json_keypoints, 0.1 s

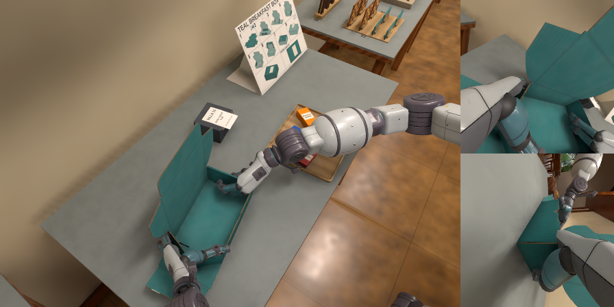R 787 100 30, 75 20 -63, -25 97 1, 4, tips 23 52 149, 30 75 153, 6 77 155. L 703 307 56, 18 -89 -41, -90 -31 29, 119, tips 17 37 136, 29 -153 136, 2 -155 138. Base. Camera 375 533 942, 42 -45 -79, -73 -68 1
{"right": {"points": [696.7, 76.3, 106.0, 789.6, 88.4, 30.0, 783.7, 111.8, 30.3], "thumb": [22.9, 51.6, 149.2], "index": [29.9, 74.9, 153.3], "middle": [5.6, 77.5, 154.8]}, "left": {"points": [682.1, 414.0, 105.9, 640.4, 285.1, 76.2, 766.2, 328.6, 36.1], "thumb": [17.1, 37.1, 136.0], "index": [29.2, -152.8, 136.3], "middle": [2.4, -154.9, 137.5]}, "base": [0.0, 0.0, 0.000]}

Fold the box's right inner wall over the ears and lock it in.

{"right": {"points": [700.7, 77.1, 105.9, 790.5, 89.3, 26.6, 785.7, 108.7, 26.7], "thumb": [25.4, 69.7, 141.2], "index": [29.3, 57.1, 146.2], "middle": [6.3, 66.3, 150.0]}, "left": {"points": [677.5, 409.8, 109.6, 643.6, 278.2, 82.2, 766.2, 328.6, 40.5], "thumb": [6.1, 29.1, 138.0], "index": [30.2, -153.8, 135.3], "middle": [3.3, -149.6, 138.0]}, "base": [-0.1, -0.2, 0.000]}
